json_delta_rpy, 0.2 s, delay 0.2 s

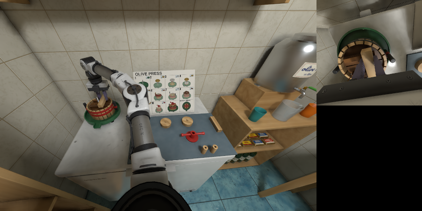R 857 268 131, 0 0 -100, -4 -100 0, 25. Base. Head -8 41. Camera 254 -12 552, 75 -11 -65, -14 -99 0

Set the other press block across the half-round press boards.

{"arm": {"grip": 0.34}}
